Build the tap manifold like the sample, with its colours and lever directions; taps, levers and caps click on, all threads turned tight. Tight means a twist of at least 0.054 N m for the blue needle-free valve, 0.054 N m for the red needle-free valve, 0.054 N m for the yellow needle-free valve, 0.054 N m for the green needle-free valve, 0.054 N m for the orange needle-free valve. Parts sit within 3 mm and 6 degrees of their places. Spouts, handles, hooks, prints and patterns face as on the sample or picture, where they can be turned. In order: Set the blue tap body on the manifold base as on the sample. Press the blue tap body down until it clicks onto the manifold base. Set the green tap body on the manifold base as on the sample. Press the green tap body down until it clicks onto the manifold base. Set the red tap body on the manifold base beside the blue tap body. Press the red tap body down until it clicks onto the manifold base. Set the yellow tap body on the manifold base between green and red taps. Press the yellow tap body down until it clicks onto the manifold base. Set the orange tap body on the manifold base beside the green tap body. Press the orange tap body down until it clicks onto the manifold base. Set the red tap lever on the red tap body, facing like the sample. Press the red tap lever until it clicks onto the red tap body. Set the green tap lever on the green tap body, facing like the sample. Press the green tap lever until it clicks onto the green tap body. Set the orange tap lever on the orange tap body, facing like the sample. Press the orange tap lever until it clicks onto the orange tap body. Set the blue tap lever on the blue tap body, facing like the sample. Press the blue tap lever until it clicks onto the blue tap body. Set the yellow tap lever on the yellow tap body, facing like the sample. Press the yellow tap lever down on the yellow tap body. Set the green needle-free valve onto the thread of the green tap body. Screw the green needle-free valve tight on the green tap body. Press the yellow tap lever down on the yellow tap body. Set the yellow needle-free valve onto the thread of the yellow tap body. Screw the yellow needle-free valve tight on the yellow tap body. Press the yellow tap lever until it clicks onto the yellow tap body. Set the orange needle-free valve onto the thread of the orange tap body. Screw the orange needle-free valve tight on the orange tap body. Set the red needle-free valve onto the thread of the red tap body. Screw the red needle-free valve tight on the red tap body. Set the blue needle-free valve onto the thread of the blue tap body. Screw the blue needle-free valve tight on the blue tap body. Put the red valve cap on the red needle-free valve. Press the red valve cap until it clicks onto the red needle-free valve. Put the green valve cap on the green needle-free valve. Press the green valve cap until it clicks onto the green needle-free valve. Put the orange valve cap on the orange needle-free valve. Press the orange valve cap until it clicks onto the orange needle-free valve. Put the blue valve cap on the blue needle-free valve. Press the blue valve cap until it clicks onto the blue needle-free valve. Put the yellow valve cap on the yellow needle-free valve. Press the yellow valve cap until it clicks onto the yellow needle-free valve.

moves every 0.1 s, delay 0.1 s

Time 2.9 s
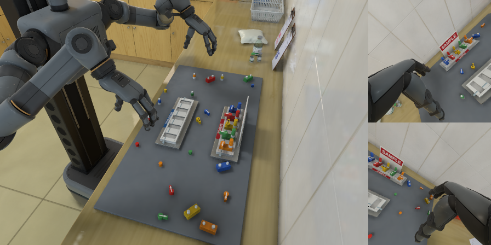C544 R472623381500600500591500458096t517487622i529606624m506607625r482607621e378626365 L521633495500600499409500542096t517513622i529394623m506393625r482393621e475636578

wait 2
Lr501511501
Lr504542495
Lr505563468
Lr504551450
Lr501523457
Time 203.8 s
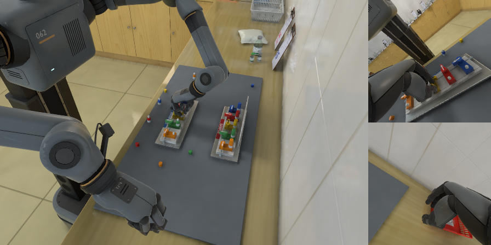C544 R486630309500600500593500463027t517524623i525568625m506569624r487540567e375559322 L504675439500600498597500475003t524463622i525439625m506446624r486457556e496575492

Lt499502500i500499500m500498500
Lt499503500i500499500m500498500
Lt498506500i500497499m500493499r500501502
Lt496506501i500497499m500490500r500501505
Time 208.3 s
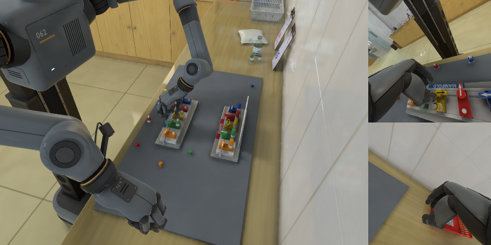C544 R486631309500600500593500463027t517524623i525568625m506569624r487540567e375559322 L493675438504600500597497524030t514478624i526430625m506431624r487460567e494573506

L498498502t503498499
R499499501 Lt503497499i500501500
R501500501 L500497501
L501493500t502499500
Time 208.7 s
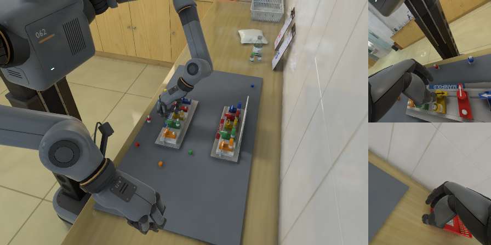C544 R486630309501600500593499463027t517524623i525568625m506569624r487540567e375558322 L492674439503600499597498524029t516476624i526431625m506431625r487460567e494573506

L502487504500495500500
L502482510500489500500
L505483521499478500500
R499499501 L509489532499467500500t499500500
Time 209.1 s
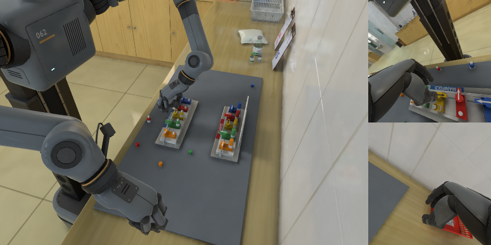C544 R486630309500600500593500463027t517524623i525568625m506569624r487540567e375558322 L493668441503600499594498535028t517476624i525431625m506431625r487460567e492570511

L511494539499460501500
L511496542499457501500
L511497542499456501500
R498500499 L511499540499456500500
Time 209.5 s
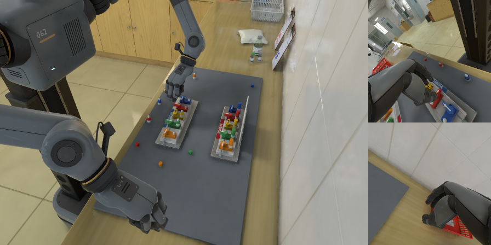C544 R487630310500600500593500464027t517524623i525568625m506569624r487540567e375558322 L498665459502600499557500582028t516476624i525431625m506431625r487460567e479566534

L512500540500457500500
L512501541500457500500
L512502542499456500500
L513504541499456500500
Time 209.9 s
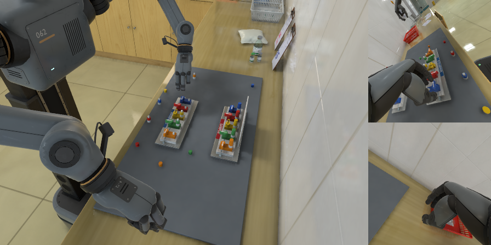C544 R486630309500600500593500464027t517524623i525568625m506569624r487540567e375558322 L504665477502600499494501600028t516476624i525431625m506431625r487460567e460565551

L513505542500456501500
L512506541500457501500
L513507541500457500500
L513509542500457500500
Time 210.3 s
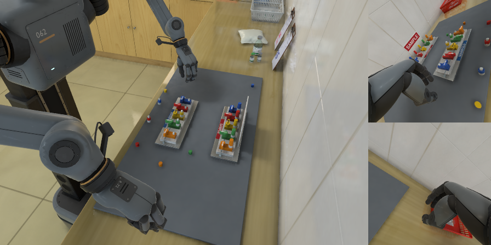C544 R486630310500600500593499463027t517524623i525568625m506569624r487540567e375558322 L509667495501600499434501575028t516476624i525431625m506431625r487460567e444563558

L513510542500456500500
L513512542501456500500
L512513541501458501500
L512513538501460501500
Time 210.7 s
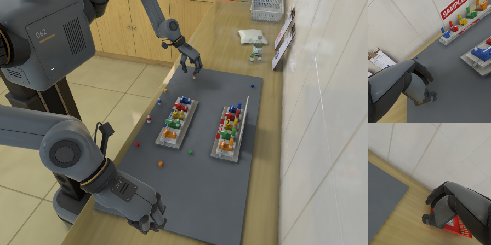C544 R486630309500600500593499463027t517524623i525568625m506569624r487540567e375558322 L515672514501600499402501518028t516476624i525431625m506431625r487460567e442559558

L509511529501469500500
L506507518501480500500
R501500500 L502504509501490500500
hold
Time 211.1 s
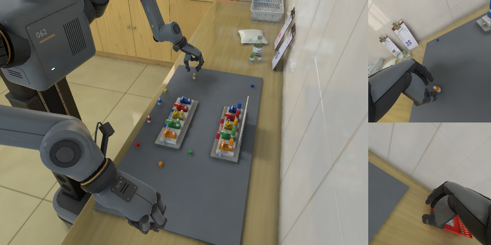C544 R486630310500600500593500463027t517524623i525568625m506569624r487540567e375558322 L518676525500600499402500478028t516476624i525431625m506431625r487460567e445561557

hold
hold
L502502499
R499500500 L505506498
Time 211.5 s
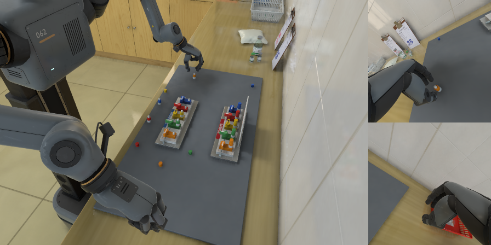C544 R486630309500600500593499463027t517524623i525568625m506569624r487540567e375558322 L518676525501600500403500477028t516476624i525431625m506431625r487460567e445561557

L505510498
L504512498
L502513500
L500513500t500497500i500503500m500503500
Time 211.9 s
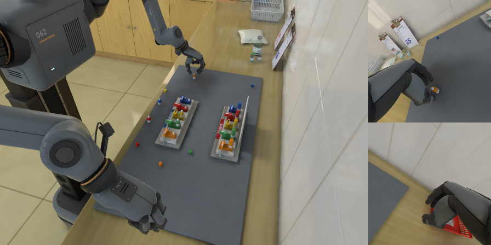C544 R486630309500600500593500463027t517524623i525568625m506569624r487540567e375558322 L520680524500600500403500477028t516476624i525431625m506431625r487460567e449564557

L499510500t500495500i500505500m500505500
L500506500t500495500i500505500m500505500
Lt500495500i500505500m500505500
Lt500496500i500505500m500505500
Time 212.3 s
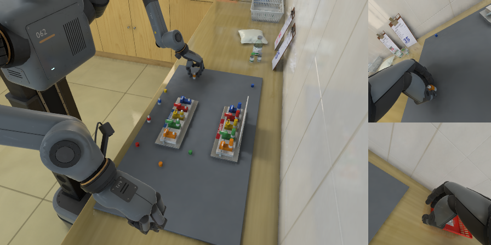C544 R486630309500600500593499463027t517524623i525568625m506569624r487540567e375558322 L520684524501600499403500477018t516471624i525436625m506436625r487460567e452567556

L499500500t500496500i500505500m500505500
R500500500 Lt500495500i499505500m500505500
Lt500495500i499505500m500505500
L500499500t500499500i500502500m500501500
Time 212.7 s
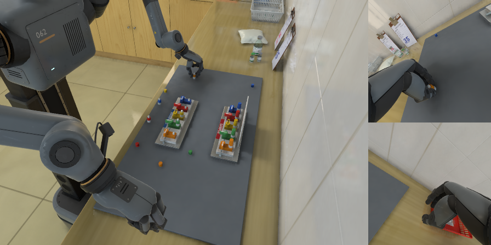C544 R486630309500600500593499463027t517524623i525568625m506569624r487540567e375558322 L520684524501600499403500477009t516467624i525441625m506441625r487460567e452567556

L500495499t501495499i500502499m500502499r500500499
L500491496500499499500t501491497i500504498m500503498r500500497
L498485487500498499500t501488496i500505498m500505497
L495481476499496500500r500500497
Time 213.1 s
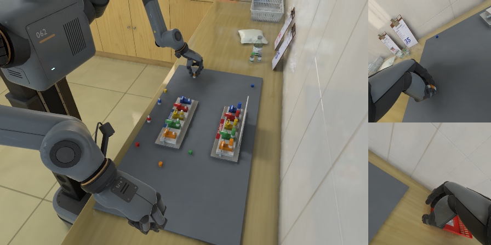C544 R486630309500600500593500463027t517524623i525568625m506569624r487540567e375558322 L520681523501600499403501476007t517466624i524442625m506442625r487460565e451566557

L492481463499493500500t501489497i499507498m500506498r500500497
L490485454500492501500r500500497
L489487448501492501500r500500497
L489488448500491500500
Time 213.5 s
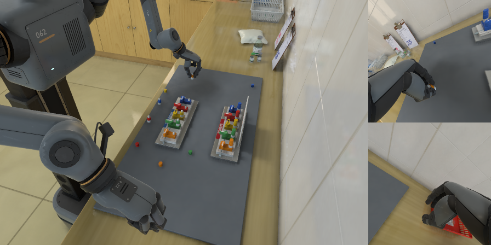C544 R486630309500600500593499463027t517524623i525568625m506569624r487540567e375558322 L516674507501600499406500467006t517465624i524443625m506442625r487460561e452566556

L489490448500491500500i500506498r500500497e533517484
L489491448500491501500
L489491447500491500500
L488493448501491500500r500499499
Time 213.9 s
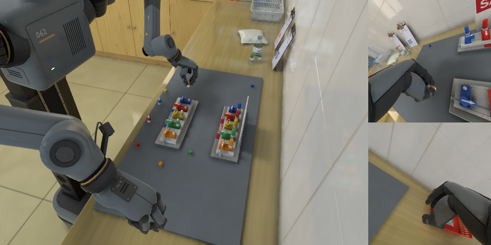C544 R486630309500600500593499463027t517524623i525568625m506569624r487540567e375558322 L511669484500600498411500454006t517466624i524443625m506442625r487460558e465573550

L489493447501491500500
L489493448500491500500e538519456
L489493448500491500500r500499499e533517452
L489494448500491500500e528518450
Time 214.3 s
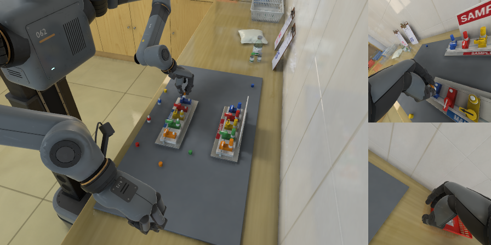C544 R486630309500600500593499463027t517524623i525568625m506569624r487540567e375558322 L506666461501600499419500442006t517466624i524443625m506442625r487459557e482583534

L489495447500491501500e523518447
L489495447500491501500e518517444
L489498447500491500500e513517443
L488502448499492500500e507517444
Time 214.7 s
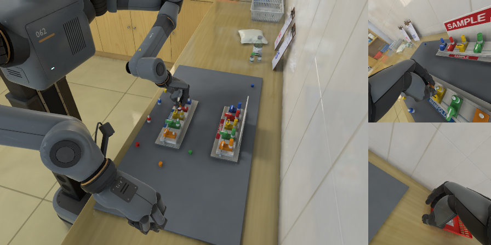C544 R486631309500600500593500463027t517524623i525568625m506569624r487540567e375558322 L501664438500600499427499431006t517466624i524443625m506442625r487458557e493590511

L489506450499492500500e502516447
L490511457500492500500e499508450
L493510469500495500500e498500462
L496507482499497500500e498498478
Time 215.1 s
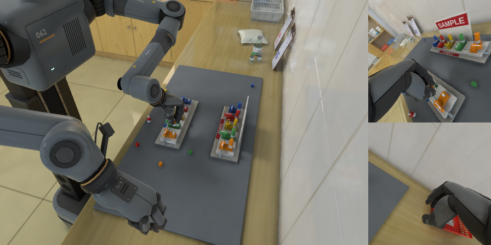C544 R486630309500600500593499463027t517524623i525568625m506569624r487540567e375558322 L496667418499600499436499423006t517466624i524443625m506442625r487458557e494596487

R500500501 L499504493
hold
hold
hold
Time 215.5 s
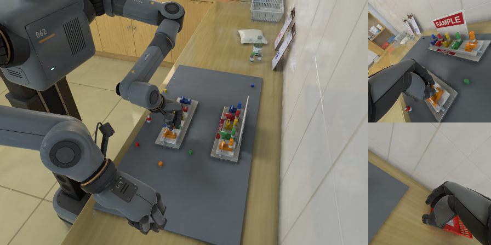C544 R486630309500600500593499463027t517524623i525568625m506569624r487540567e375558322 L496669415499600498438498422006t517466624i524443625m506442625r487458557e494596481

R500500500 L499502500501500499500
L499504499501500498500
L500505499501500498500
L501506500
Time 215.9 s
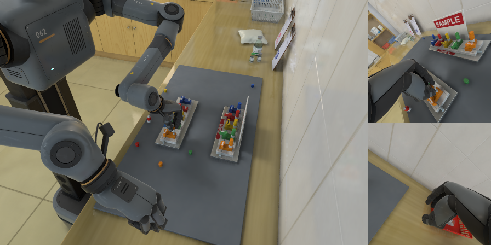C544 R486630309500600500593500463027t517524623i525568625m506569624r487540567e375558322 L495670414501600499438500422006t517466624i524443625m506442625r487458557e493596480

L500507500
R499500500 L499506500
L500504500
L500502500
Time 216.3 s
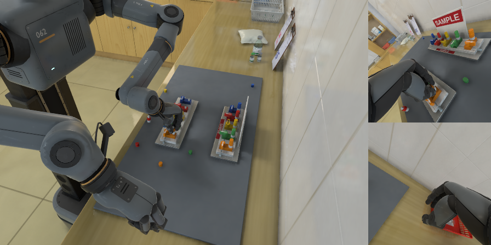C544 R486630309500600500593500463027t517524623i525568625m506569624r487540567e375558322 L496672414501600500438501422006t517466624i524443625m506442625r487458557e493598479

L500501500
hold
R500499500 Lt500492498i500504499m500505498r500499500
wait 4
L499500501
hold
hold
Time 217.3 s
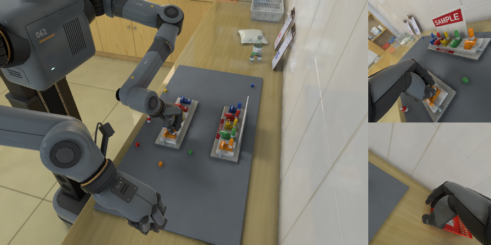C544 R486630309500600500593500463027t517524623i525568625m506569624r487540567e375558322 L496673414502600499438501422007t517466624i524443625m506442625r486457557e493598479

R500500501 L499500501501510500500t501486495i500507497m500507496r500501501
L499500501501522500500t502477491i499511495m500511494
L499500501500535500500t503472488i499514494m500514493e506481516
L499499502500546500500
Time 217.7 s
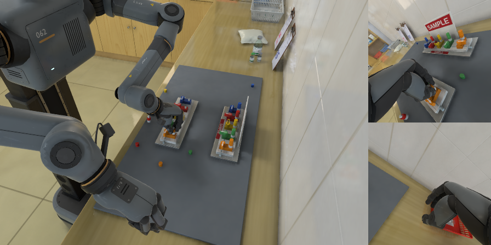C544 R486631309500600500593500463027t517524623i525568625m506569624r487540567e375558322 L496673414502600500422501437005t517465623i524443624m506443624r487458557e494596481

L499499502501552501500r500499499
L499499502501554501500m500514493e503473534
L499499502500554500500
L499499502500554500500e497476540
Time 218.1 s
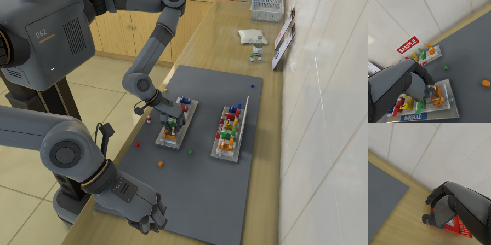C544 R486630309500600500593500463027t517524623i525568625m506569624r487540567e375558322 L495673414501600499400501509005t517464623i524444624m506443625r486457557e496586492

L499499502500553501500
L499499502500554501500e493477534
L500499502500554500500
R499500500 L499499502500554500500
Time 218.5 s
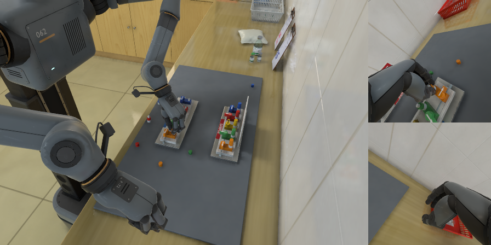C544 R486630310500600500593500464027t517524623i525568625m506569624r487540567e375558322 L495673414501600499436501577005t517464623i524443624m506442625r486457557e494577508

L499499502500554500500
L500499501500554501500
L500499501500554501500
L500499501500553500500e503486462
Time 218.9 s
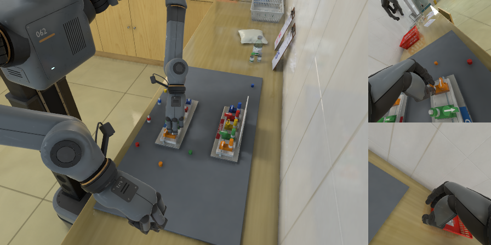C544 R486630310500600500593500464027t517524623i525568625m506569624r487540567e375558322 L495673415501600499511501599004t517464623i524444624m506442625r486457557e493567507

L500498501500553500500e504503467
L499498500501553500500e505518472
L500499501501553500500e504523472
L500499501501553500500e502523467
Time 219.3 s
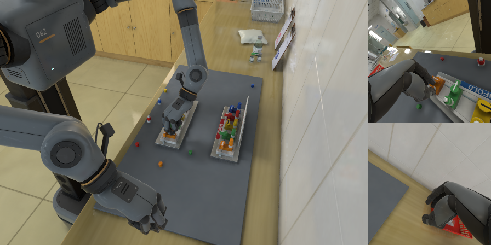C544 R486631309500600500593500463027t517524623i525568625m506569624r487540567e375558322 L495673415501600498579501562004t517464623i524444624m506443625r486457557e495568493

L500499500501553500500
L499499500501552500500
R500500501 L499499501501552500500
L499499501501550499500
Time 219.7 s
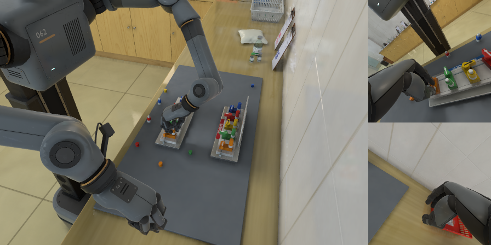C544 R486631309500600500593500463027t517524623i525568625m506569624r487540567e375558322 L495674415500600497599500487004t517465623i524444624m506443625r486457557e494576477

L499499501501540499500e492503474
L499499501501527500500
L499499501500514500500
hold
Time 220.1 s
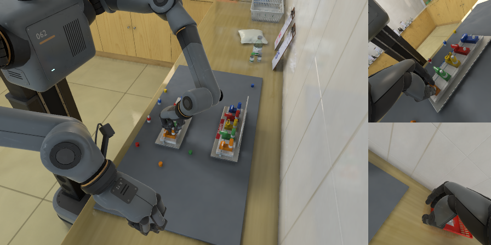C544 R486631309500600500593500463027t517524623i525568625m506569624r487540567e375559322 L495674414499600498579499439004t517465623i524444624m506443625r486457557e491577465

R500499501
hold
Lt501479492i499510497m500511495
L499499502500500500500t500493498i500503499m500504498
Lt500501500i500499500m500499500
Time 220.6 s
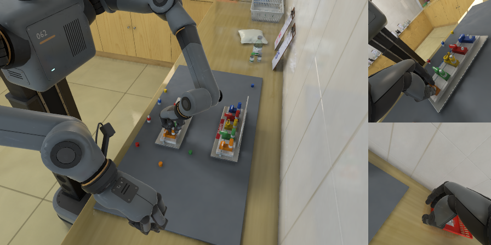C544 R486631309500600500593500463027t517524623i525568625m506569624r487540567e375559322 L495674414500600498578499437005t516465624i524444625m506443625r486457557e491577464

Lt500501500
R499500500 L499499501t500501500i500498500m500498500
Li500498500m500498500
hold
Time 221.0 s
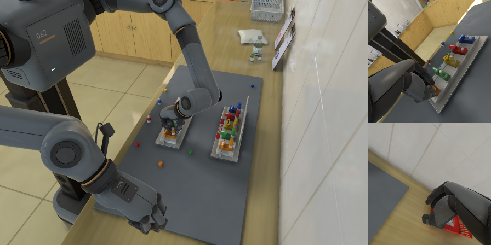C544 R486631309500600500593500464027t517524623i525568625m506569624r487540567e375559322 L495674415500600498578499437011t516469624i525442625m506440625r486457557e491577464

Lt501499499
Lt501501499i500498500m500498500
L499498500t501505499i501493500m500494500r500502504
L499496500500498500500t501506499r500503506
L500497500500490500500t500503500r500502507
L500499500500479500500r500501506
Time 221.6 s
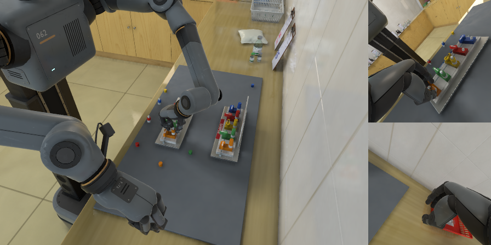C544 R486631309500600500593500464027t517524623i525568625m506569624r487540567e375559322 L495673415500600498579499438020t517472623i525436625m506435625r487459560e491576465

L500501500500464500500
R500499501 L499500501500451500500
L499500502500445500500r500500501
L499499501499444500500
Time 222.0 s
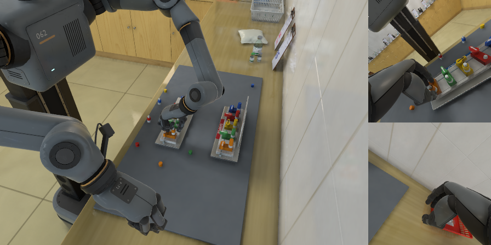C544 R486631309500600500593500463027t517524623i525568625m506569624r487540567e375559322 L495673414500600499599499484023t517473623i525434625m506434625r487460566e494577475

L499499501499444500500
R500500500 L499500501499444500500
L499500500499444500500
L498500500499445500500
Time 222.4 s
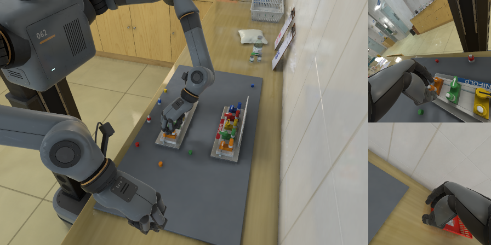C544 R486630309500600500593500463027t517524623i525568625m506569624r487540567e375559322 L495672415501600499578500562023t517473623i525434625m506434625r487460566e495574496

L499499499499444500500
L499499499499444500500
R499500499 L499499498499444500500
L500499498499444500500e499484487
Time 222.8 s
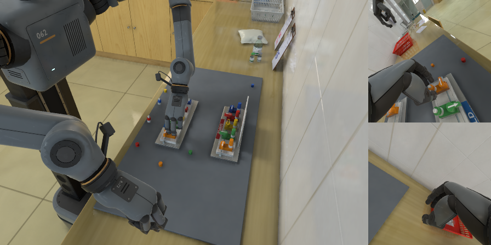C544 R486630310500600500593500463027t517524623i525568625m506569624r487540567e375559322 L495672415500600499506501600023t517473623i525434625m506434625r487460566e493567506

L500500499499444499500e503505493
L500501501501445499500e506524493
L500501502502445500500
R501500501 L500501502501444500500e506521468
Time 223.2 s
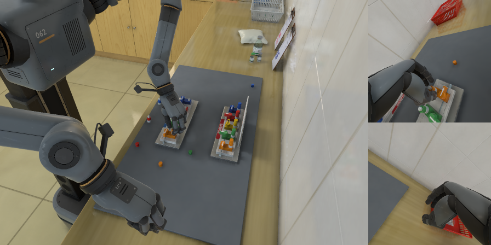C544 R486630309500600500593499463027t517524623i525568625m506569624r487540567e375558322 L495672414500600498430502572023t517473623i525434625m506434625r487460566e494567502

L500501500501444499500
L500501499501445499500e502520460
L500501499501445499500
L500501499501447499500e497522467
